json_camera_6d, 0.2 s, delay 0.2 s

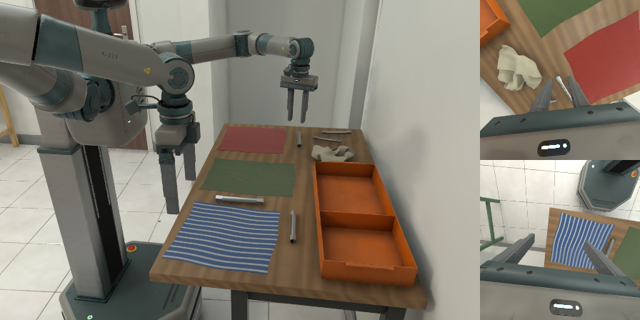R -127 67 820, 0 89 45, 14 -45 88, 128. L 216 -159 1417, 0 89 45, -88 -21 43, 40. Base. Camera 625, -1 -89 -45
{"right": {"position": [-0.127, 0.067, 0.820], "rotation": [-0.990, -0.059, 0.128, 0.141, -0.449, 0.882], "gripper": 0.128}, "left": {"position": [0.216, -0.159, 1.417], "rotation": [-0.477, 0.397, -0.784, -0.879, -0.213, 0.427], "gripper": 0.040}, "base": [0.000, 0.000, 0.000]}

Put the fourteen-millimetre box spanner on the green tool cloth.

{"right": {"position": [-0.127, 0.067, 0.820], "rotation": [-0.990, -0.058, 0.128, 0.141, -0.447, 0.883], "gripper": 0.128}, "left": {"position": [0.244, -0.151, 1.495], "rotation": [-0.178, 0.442, -0.879, -0.984, -0.074, 0.162], "gripper": 0.040}, "base": [0.000, 0.000, 0.000]}
